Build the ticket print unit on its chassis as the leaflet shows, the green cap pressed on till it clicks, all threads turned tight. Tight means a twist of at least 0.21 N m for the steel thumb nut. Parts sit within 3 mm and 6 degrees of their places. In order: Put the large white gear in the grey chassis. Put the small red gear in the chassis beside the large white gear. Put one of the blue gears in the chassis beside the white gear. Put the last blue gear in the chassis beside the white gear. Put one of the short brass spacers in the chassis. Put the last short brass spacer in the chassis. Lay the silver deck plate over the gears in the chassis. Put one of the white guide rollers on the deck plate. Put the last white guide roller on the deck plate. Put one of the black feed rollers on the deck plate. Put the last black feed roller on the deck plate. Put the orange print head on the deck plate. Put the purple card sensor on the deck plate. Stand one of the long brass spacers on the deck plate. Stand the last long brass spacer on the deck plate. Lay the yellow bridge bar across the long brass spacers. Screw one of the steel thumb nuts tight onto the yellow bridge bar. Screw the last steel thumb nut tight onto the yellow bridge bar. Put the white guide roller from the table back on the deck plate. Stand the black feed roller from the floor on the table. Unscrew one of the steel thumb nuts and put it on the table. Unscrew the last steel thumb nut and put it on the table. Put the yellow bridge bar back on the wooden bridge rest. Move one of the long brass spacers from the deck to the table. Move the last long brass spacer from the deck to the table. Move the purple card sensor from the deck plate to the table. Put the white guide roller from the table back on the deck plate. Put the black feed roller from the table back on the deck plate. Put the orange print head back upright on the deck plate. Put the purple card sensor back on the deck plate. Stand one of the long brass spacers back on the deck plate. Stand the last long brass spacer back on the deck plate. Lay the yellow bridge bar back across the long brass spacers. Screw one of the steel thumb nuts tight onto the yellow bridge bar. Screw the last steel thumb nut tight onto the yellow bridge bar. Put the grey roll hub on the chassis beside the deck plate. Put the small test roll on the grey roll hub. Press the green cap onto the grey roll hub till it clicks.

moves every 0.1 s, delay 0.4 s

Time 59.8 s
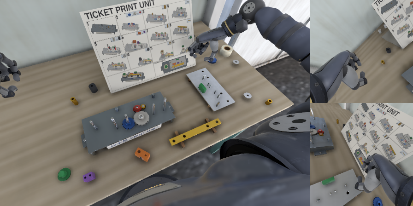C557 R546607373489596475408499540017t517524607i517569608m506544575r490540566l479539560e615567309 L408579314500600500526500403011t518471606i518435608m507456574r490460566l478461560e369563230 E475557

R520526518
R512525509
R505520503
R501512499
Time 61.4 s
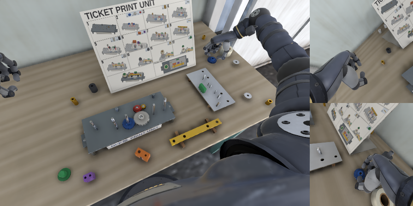C557 R571625397488596476411500545017t517524607i517569608m506544575r490540566l479539560e600576321 L408579314500600500526500403011t518471606i518435608m507456574r490460566l478461560e369563230 E475557

hold
Rt499500500i499501500
L501501499
Rt500504500i500496500
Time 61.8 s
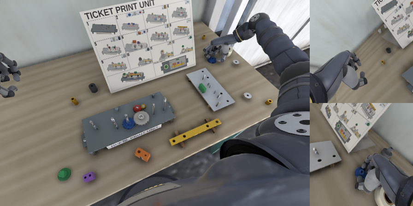C557 R571629397486596476414500551017t517524607i517569608m506544575r490540566l479539560e601577319 L408579314500600500526500403011t518471606i518435608m507456574r490460566l478461560e369563230 E475557

R500502498t500505500
R500501498i500495500
Ri501495500
Ri501495500
Rt500502500i500498500
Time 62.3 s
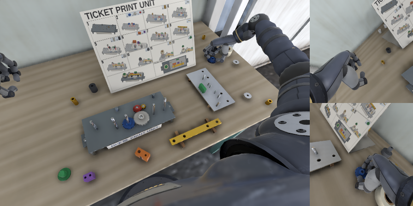C557 R571629397486596476414500551016t517525606i517568607m506544575r490540566l479539560e601577319 L408579314500600500526500403011t518471606i518435608m507456574r490460566l478461560e369563230 E475557

Rt500503501i499502500
Rt500499500i500499499
Rt500501499i501495498m500500498r500500499l500500499
Rt500504498i501492497m500500497r500500497l501500497
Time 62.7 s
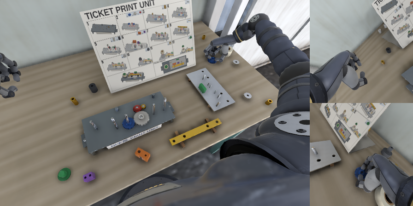C557 R571629397486596476414500551008t517530606i518562608m506544575r490540566l479539560e601577319 L408579314500600500526500403011t518471606i518435608m507456574r490460566l478461560e369563230 E475557

Rt501506498m500500497
Rt501506498i501494498m500500497r500500497l501501497
Rm500500497r500500497l501500497
Rt500503499i501496499m500500497l500500498
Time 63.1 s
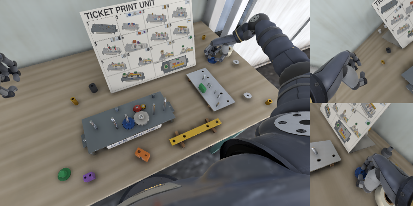C557 R571629397486596476414500551007t517530606i518561607m506544574r490540566l479539560e601577319 L408579314500600500526500403011t518471606i518435608m507456574r490460566l478461560e369563230 E475557

Rt500501499i501497499m500500497r500500497l500500498
R500496497m500500497
R499487497r499501499l500501499
R495476492501499500500
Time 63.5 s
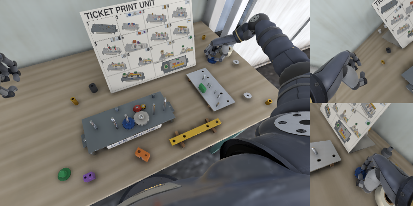C557 R571629397486596476414500551005t518532606i518561608m506544569r491540561l480539555e601577319 L408579314500600500526500403011t518471606i518435608m507456574r490460566l478461560e369563230 E475557

R487468483501496500500e511488496
R479468474500492500500
R474474468500487500500t500502499i500496498r500501499
R472482467499484501500i500495498m500500499l500501499
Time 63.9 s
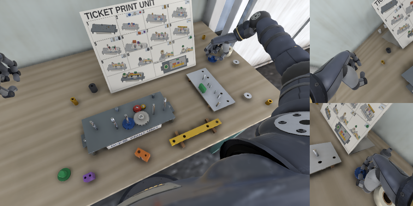C557 R570625396486596476414500551005t518532606i519561608m506544566r490541559l479540554e602576318 L408579314500600500526500403011t518471606i518435608m507456574r490460566l478461560e369563230 E475557

R473487469499482501500t500503499m500501498r500501498
R474490470500481500500t500504498i501494497r500501498l500501498
R474491471500481500500t500505498i501493497m500501498
R474491471500482501500t500504498i501494497r500501499
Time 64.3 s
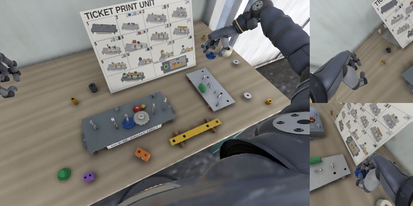C557 R561613386490596475407500538005t518532606i518561608m506544566r490541559l479540553e609571314 L408579314500600500526500403011t518471606i518435608m507456574r490460566l478461560e369563230 E475557

R475491471499482501500t500503498
R475491470499482500500t500501499i501496498
R475491470500482500500m500499501r500500501l501500501
R475491471500481500500m500499502l501499501
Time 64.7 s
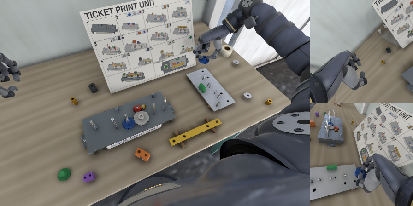C557 R551608375497596473401501514006t518532606i518561608m506545564r490542557l478542552e609571314 L408579314500600500526500403011t518471606i518435608m507456574r490460566l478461560e369563230 E475557

R475490471500481500500r500499501e481506515
R474490471500482501500r500499501l500500501e480506515
R475491471499482501500m500500501l500500501e478508515
R475491470499482500500
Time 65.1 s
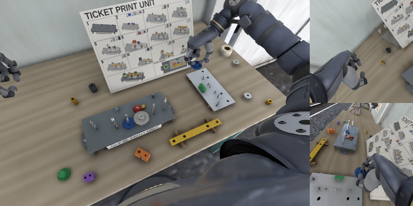C557 R541604362504596473401500488006t518532606i518561608m507545563r490543557l478542551e606573316 L408579314500600500526500403011t518471606i518435608m507456574r490460566l478461560e369563230 E475557

R475491470500482500500
R474491471500482500500e473504517
R474491471500482500500e475496518
R475490470500482500500e475490519
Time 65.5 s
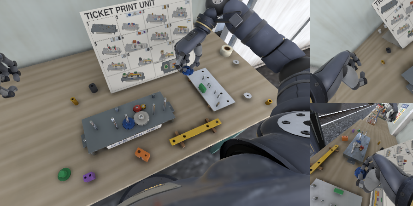C557 R529600349512596475409500457005t518532606i518561608m507544565r490542558l478541553e600575320 L408579314500600500526500403011t518471606i518435608m507456574r490460566l478461560e369563230 E475557

R475490469500482500500e473492518
R472492467499483501500e469493518
R468494463499484501500e464497517
R470501464500488500500t500502499
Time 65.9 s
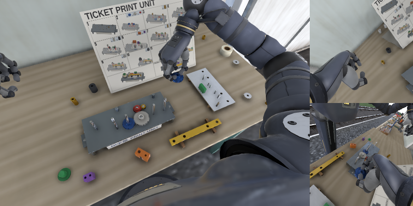C557 R518595337518596480424501435005t518532606i518561608m506544566r490542558l478541553e591575326 L408579314500600500526500403011t518471606i518435608m507456574r490460566l478461560e369563230 E475557

R475513470500494500500t500501499
R484521480499498500500
R493521490t500502499
R499515497500500501500t500501499
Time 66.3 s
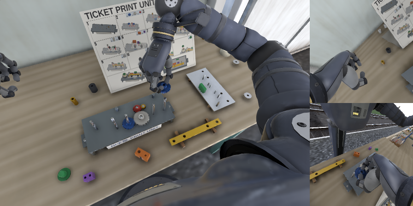C557 R505592323523596485443500418005t518532606i518561608m506544566r490542558l478541553e580572333 L408579314500600500526500403011t518471606i518435608m507456574r490460566l478461560e369563230 E475557

R501507499
hold
hold
hold
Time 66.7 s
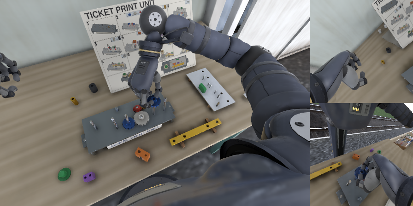C557 R499600316524596485446500416006t518532606i518561608m506544566r490542558l478541553e573577334 L408579314500600500526500403011t518471606i518435608m507456574r490460566l478461560e369563230 E475557

hold
R501502499500503500500
R501503499500505500500
R501504499500504500500
R500505499500503500500
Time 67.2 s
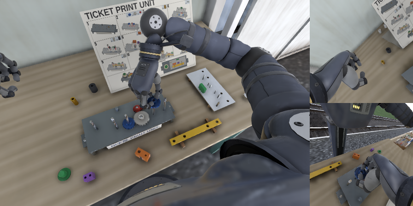C557 R499600316523596485446500416006t518532606i518561608m506544566r490542558l478541553e574577334 L408579314500600500526500403011t518471606i518435608m507456574r490460566l478461560e369563230 E475557

R500506499
R500507499
R501510499
R501514499
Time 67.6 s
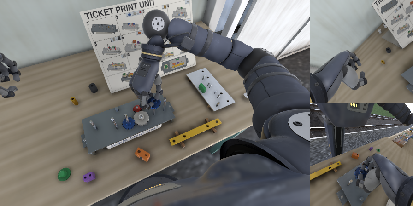C557 R499602316522596484442500419006t518532606i518561608m506544566r490542558l478541553e575578333 L408579314500600500526500403011t518471606i518435608m507456574r490460566l478461560e369563230 E475557

R501520499
R500525499
R500526499
R501524499
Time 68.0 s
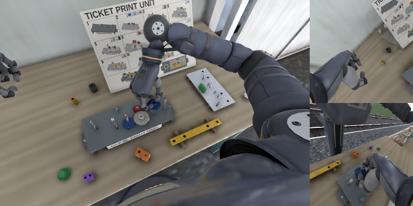C557 R499604316522596484441500419006t518532606i518561608m506544566r490542558l478541553e576579332 L408579314500600500526500403011t518471606i518435608m507456574r490460566l478461560e369563230 E475557

R501519499
R501513499
hold
R500502499
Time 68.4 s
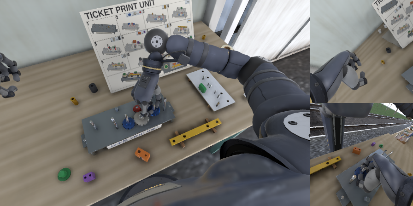C557 R499614316522596483441500419006t518532606i518561608m506544566r490542558l478541553e577583330 L408579314500600500526500403011t518471606i518435608m507456574r490460566l478461560e369563230 E475557

hold
hold
hold
hold
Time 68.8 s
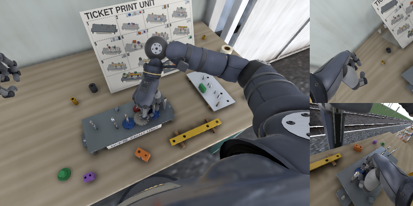C557 R499620316522596483441500419006t518532606i518561608m506544566r490542558l478541553e577585329 L408579314500600500526500403011t518471606i518435608m507456574r490460566l478461560e369563230 E475557

R501500499t500501500i500498499
Rt501500500i500499500
Rt500498500i500501500
Rt500496501i500503500
hold
Rt500499500
Ri500502500m500500501r500500501l500500501
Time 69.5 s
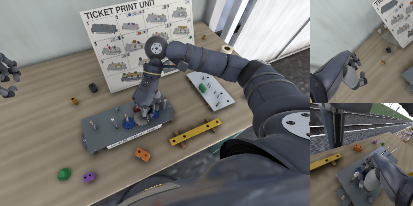C557 R499619316522596484441500419006t518532606i518561608m506544566r490542558l478541553e577585329 L408579314500600500526500403011t518471606i518435608m507456574r490460566l478461560e369563230 E475557

hold
R500499499m500499504r500498503l500500502
R500493499t499500500m500499505r500499505
R500485498m500500506l500500502e496491506
R501474498r500501503e495487508
R501466499m500500503r500500502l500500502
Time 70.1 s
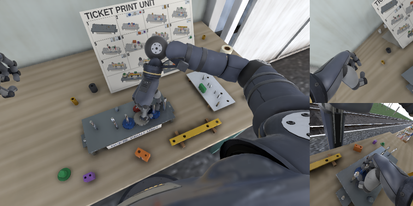C557 R499619316522596484441500419011t518529607i518565608m506544567r490542559l478541554e577585329 L408579314500600500526500403011t518471606i518435608m507456574r490460566l478461560e369563230 E475557

R501464499
R500467499r500499501
R500475499l501498502
R501483499r500500501
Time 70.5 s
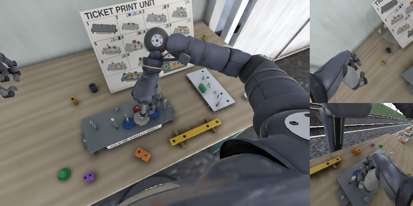C557 R499613316522596484441500419011t518529607i518565608m506544573r490541564l478541556e577582331 L408579314500600500526500403011t518471606i518435608m507456574r490460566l478461560e369563230 E475557

R501492498i499500500
hold
hold
hold
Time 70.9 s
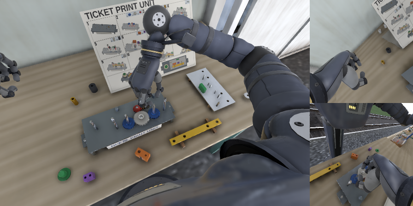C557 R499598316522596484441500419011t518529607i518565608m506543574r490540566l479540559e575577334 L408579314500600500526500403011t518471606i518435608m507456574r490460566l478461560e369563230 E475557

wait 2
Rt500497504i500504506m499500504
Rt500487514i500516515m499504521
Rt501476517i502529516m498525542
Rt500467511i505532508m500549543
Rt499473503i506522501m500556527
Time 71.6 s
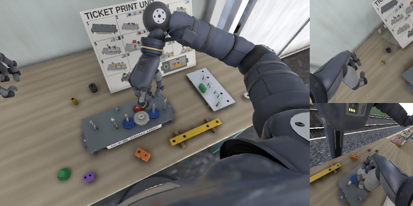C557 R500597316522596484441500419011t518528607i517565608m506543574r490540566l479539559e575576334 L408579314500600500526500403011t518471606i518435608m507456574r490460566l478461560e369563230 E475557

Rt497484499m502535508
Ri502503499m501518500
hold
R501499500t499504501i501496501m500496500
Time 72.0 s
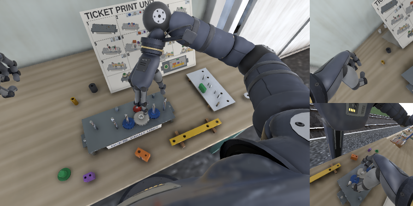C557 R500597316522596484441500419062t518504624i519595626m504567617r490540566l479539559e575576334 L408579314500600500526500403011t518471606i518435608m507456574r490460566l478461560e369563230 E475557

R503491502t500511501i501490500m500488500
R507483506501501500500t500515501m500488500
R517481518501505500500t500512500i500494499m500488500
R527485531501509501500t500511500i500492499m500488500
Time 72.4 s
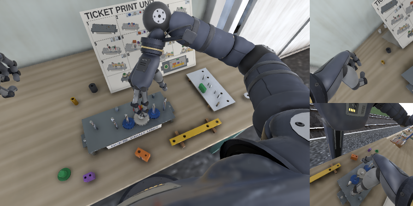C557 R500597316522596484441500419096t515488623i523602625m506605625r490540566l479539559e575576334 L408579314500600500526500403011t518471606i518435608m507456574r490460566l478461560e369563230 E475557

R533491536501513501500t500512500i500489500m500488500
R533496535501517501500t500512500i500489500m500488500
R529499531501519501500t500511500i500488500m500490500
R524499527502519501500t500503500i500495500m500495500
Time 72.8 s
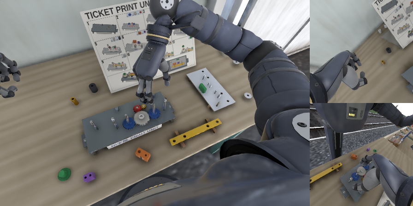C557 R503591320522596484438500421074t515503625i524592626m506591625r490540566l479539559e578573334 L408579314500600500526500403011t518471606i518435608m507456574r490460566l478461560e369563230 E475557

R521499524502519501500t500502500i500495500m500497500e520491489
R520499524502519501500t500499500i500499500e519490489
R520500524502519501500t500505499i500496499m500497499r500500499
R519500524503520501500t500503500i500498500m501500500r499500500
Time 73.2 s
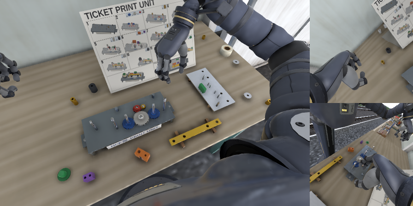C557 R515588335515597480422500438046t515517625i524579626m506576625r490540566l479539559e592569328 L408579314500600500526500403011t518471606i518435608m507456574r490460566l478461560e369563230 E475557

R518499524503520500500t500504500i500498500m500498500
R519499524502519500500t500499500i500501500m500501500
R518499524502519501500t500499500i500501500
R518500524503519500500i500501500r501500500
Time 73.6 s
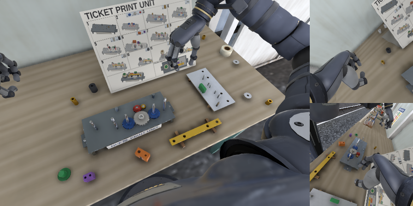C557 R525588347507598480406500466038t515520624i524573625m506572625r490540566l479539559e602564322 L408579314500600500526500403011t518471606i518435608m507456574r490460566l478461560e369563230 E475557

R518500524503519500500i500499500
R517499525503519500500i500499500
R517499525502520500500
R516499525502520499500
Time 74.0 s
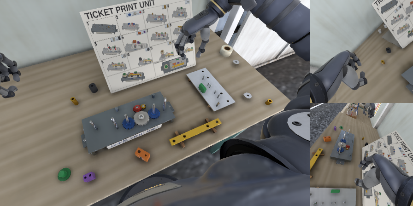C557 R532587359501598481400500494038t515521624i524573625m506573625r489540566l479539559e609561317 L408579314500600500526500403011t518471606i518435608m507456574r490460566l478461560e369563230 E475557

R516499525503519499500
R516499525503519499500
R516499525502519499500
R515499525502519499500
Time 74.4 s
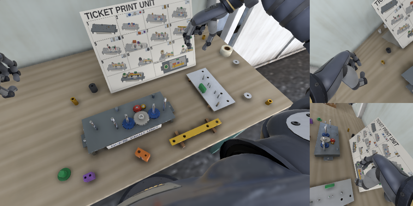C557 R538587369497599484402500519037t515520624i524573625m506573625r490540566l479539559e613559313 L408579314500600500526500403011t518471606i518435608m507456574r490460566l478461560e369563230 E475557

R514500526502519499500
R514500526502519499500
R513499526502519498500
R513499526502520498500
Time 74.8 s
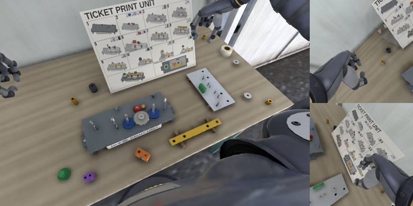C557 R546586382494599489413501550037t515520624i524573625m506573625r490540566l479539559e614557312 L408579314500600500526500403011t518471606i518435608m507456574r490460566l478461560e369563230 E475557

R512499526502520498500
R512500526502519498500
R512499527502519498500
R512499527502519498500
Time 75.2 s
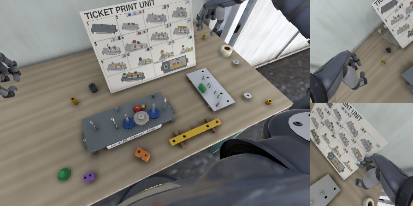C557 R551585394494600493431501572037t515520624i524573625m506573625r490540566l479539559e613558313 L408579314500600500526500403011t518471606i518435608m507456574r490460566l478461560e369563230 E475557

R511499527502519498500e481501518
R511500527501520498500e478500520
R511499528501520497500e474500522
R511500530501519497500e470499524
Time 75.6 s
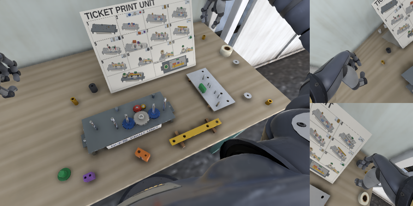C557 R556585406495600496454501589037t515520624i524573625m506573625r490540566l479539559e609559317 L408579314500600500526500403011t518471606i518435608m507456574r490460566l478461560e369563230 E475557

R511500536501519498500
R513503541501518498500
R513515541500514498500
R511529536500510498500
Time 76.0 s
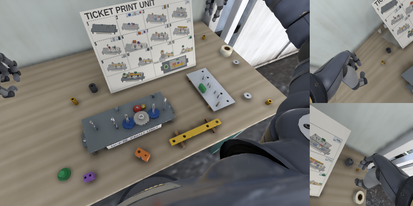C557 R561584419497600499482501598037t515520624i524573625m506573625r490540566l479539559e602559323 L408579314500600500526500403011t518471606i518435608m507456574r490460566l478461560e369563230 E475557

R507543522501506498500
R504552509501502499500
R503556501
R502552498
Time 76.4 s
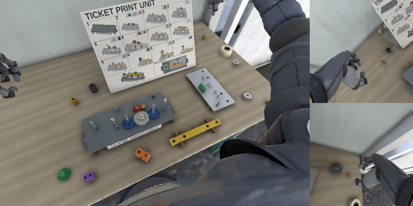C557 R566588437499600499506501600037t515520624i524573625m506573625r490540566l479539559e587557333 L408579314500600500526500403011t518471606i518435608m507456574r490460566l478461560e369563230 E475557

R500541496
R500527496
R499513496
hold
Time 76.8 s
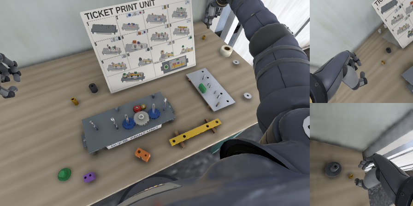C557 R568607442500600499509501600037t515520624i524573625m506573625r490540566l479539559e577562337 L408579314500600500526500403011t518471606i518435608m507456574r490460566l478461560e369563230 E475557

hold
hold
hold
hold
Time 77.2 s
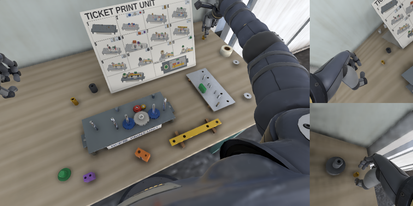C557 R568620442500600499509501600037t515520624i524573625m506573625r490540566l479539559e575567336 L408579314500600500526500403011t518471606i518435608m507456574r490460566l478461560e369563230 E475557

hold
R499499495
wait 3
R500506496t500503500i500497500m500497500
R500512495501500500500t500505500i500495500m500496500
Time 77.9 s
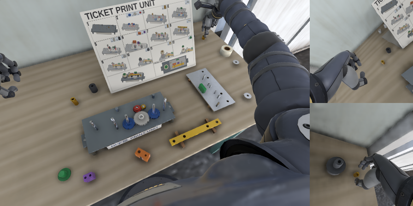C557 R568619442500600499509501600037t515520624i524573625m506573625r490540566l479539559e576567336 L408579314500600500526500403011t518471606i518435608m507456574r490460566l478461560e369563230 E475557

R500514495t500505500m500496500
R501512495t500504500i500495500m500496500
R500508496t500504500i500495500m500496500
Rt500504500i500495500m500496500
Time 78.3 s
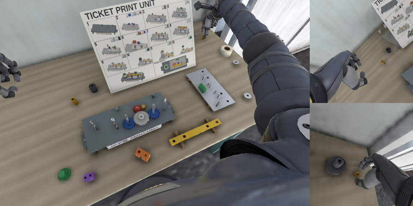C557 R568621442500600499509501600034t515522624i524571625m506571625r490540566l479539559e576568336 L408579314500600500526500403011t518471606i518435608m507456574r490460566l478461560e369563230 E475557

Rt500504500i500495500m500496500
Rt500504500i500495500m500496500
Rt499504500i500495500m500496500
Rt499504500i500495500m500496500
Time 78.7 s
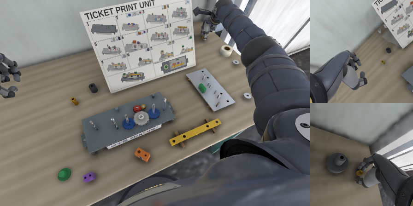C557 R568625441500600500509500600023t515527624i524564625m506566625r490540566l479539559e575570336 L408579314500600500526500403011t518471606i518435608m507456574r490460566l478461560e369563230 E475557

Rt500505500i500495500m500496500
Rt501500500i500498500m500495500
Rt501506498i499497499m500498499r500500499
Rt501513495i498495497m500496497r500500497l500501498
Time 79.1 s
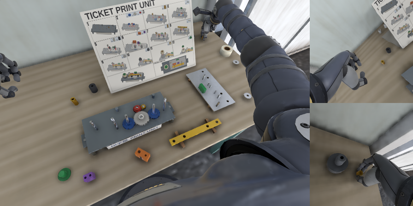C557 R568625441500600500509500600013t515532624i524559626m506561625r490540566l479539559e575570336 L408579314500600500526500403011t518471606i518435608m507456574r490460566l478461560e369563230 E475557

R500498496t501519493i498492496m500495496l501500497
R500489496t501517494i498492497m500493497r500500497l501500497
R500477496t502515495i498491497r500500497l501501498
R500463496l500500498
